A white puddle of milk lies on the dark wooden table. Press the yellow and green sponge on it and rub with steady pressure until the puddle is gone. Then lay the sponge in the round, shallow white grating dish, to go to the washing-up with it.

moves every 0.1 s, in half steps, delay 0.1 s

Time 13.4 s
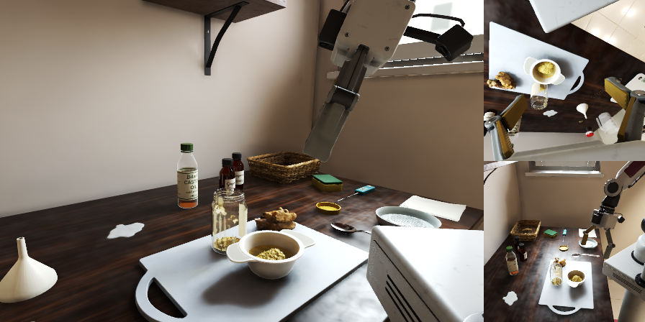C512 R523517340463593499477490403144

hold
R500500503503496500500
R500500506508488500500
R501498521518474499500
R503496547530460496500
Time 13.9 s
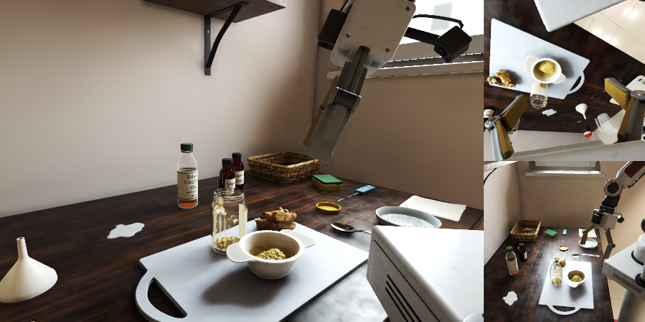C512 R523517341463593500481493402144

R507494579535450494500
R511496606537446492460
R516498623534448489460
R522502629530454488460
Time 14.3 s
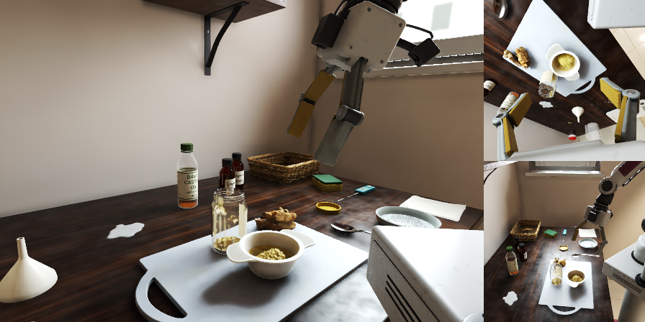C512 R524516355465593509512514402119

R526504631527458488482
R529508631526462489500
R533510629524464488500
R536514629524466488500
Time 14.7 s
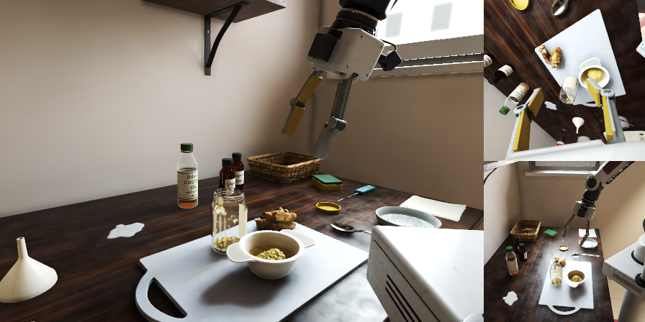C512 R529517378468594515538527412088

R540516628524466488500
R543518625523468489500
R546520623521468488500
R547524621520468486500
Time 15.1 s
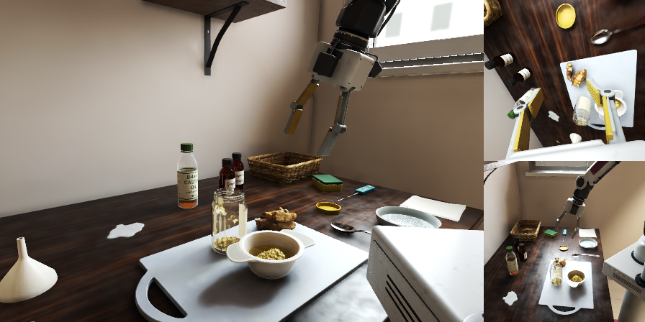C512 R536519401471593521558535426088

R550528621522468485500
R553530618522468485500
R556532616520468483500
R557534614519468482500
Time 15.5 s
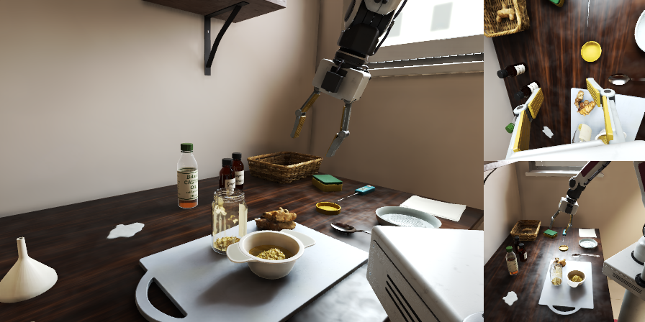C512 R545524423474593526575537445088

R560538614519468482500
R562542610520466481500
R564546607520464478500
R565548604520462475500
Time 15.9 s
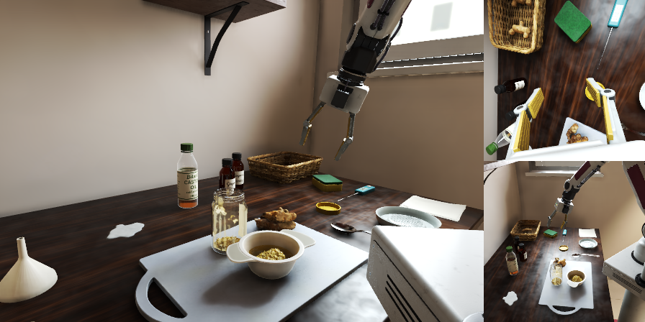C512 R556531443478592531588532466088

R566552603520460472500
R565558599519456468500
R558556583518454466500
R543550564518456466500
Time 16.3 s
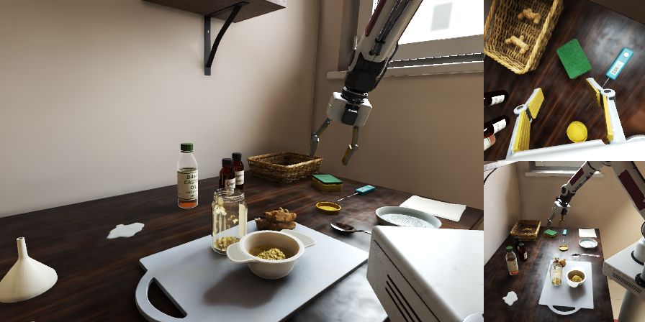C512 R568541461486592537598518494088

R526536542515464472500
R511524523510476479500
R504512510504486487500
R500506503
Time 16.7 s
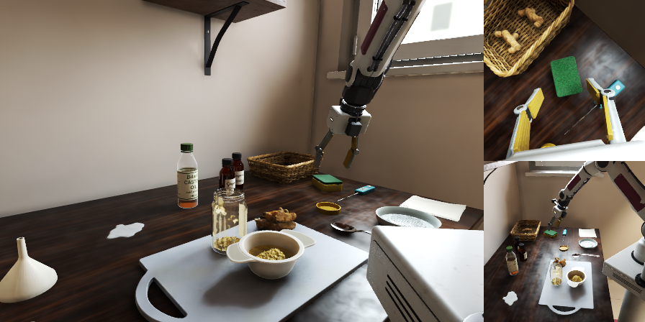C512 R572547468492591541599502516088

hold
hold
hold
R501514510
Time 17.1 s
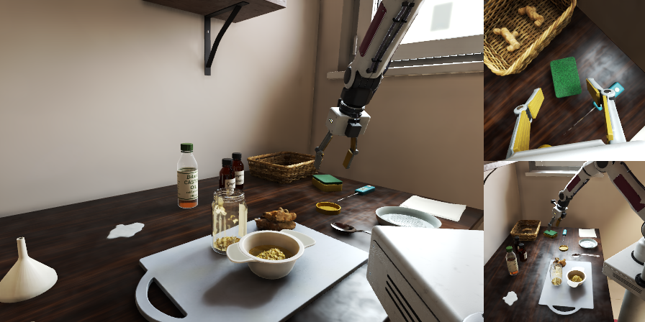C512 R572548468493591541598500517088

R502530520
R501550530
R499558531
R498556530
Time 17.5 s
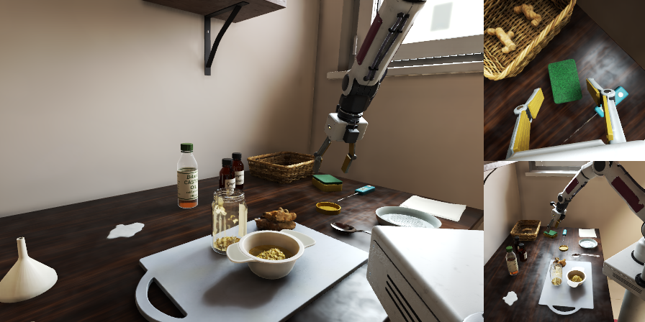C512 R572553472493591541599500517088

R498548524503500500460
R500534517503500500460
R500522511503500500460
R500510506500500500500
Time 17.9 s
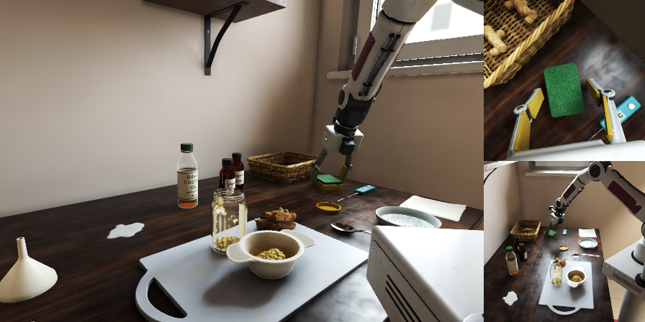C512 R572561476493591542598500517088

R499504501
R499500501500500500460
hold
R500502500
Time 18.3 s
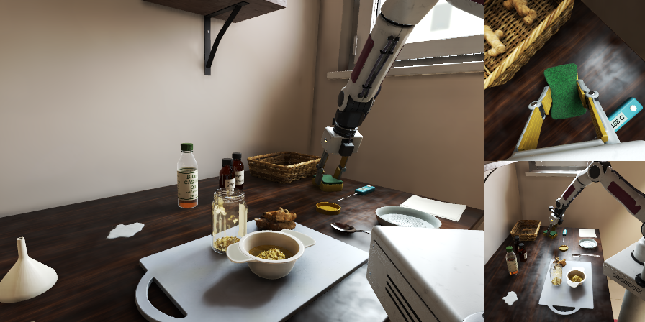C512 R572562476493591542598500517049

hold
R500502500500500500495
hold
hold
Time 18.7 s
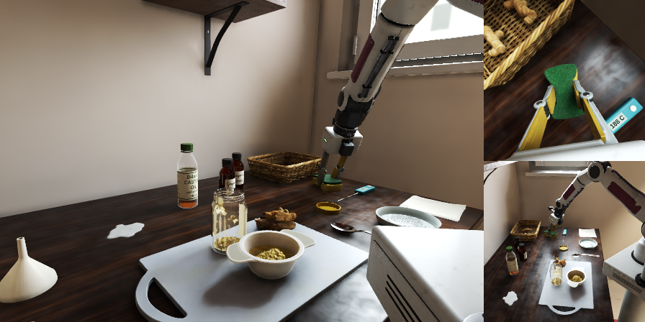C512 R572562476493590542598500517035

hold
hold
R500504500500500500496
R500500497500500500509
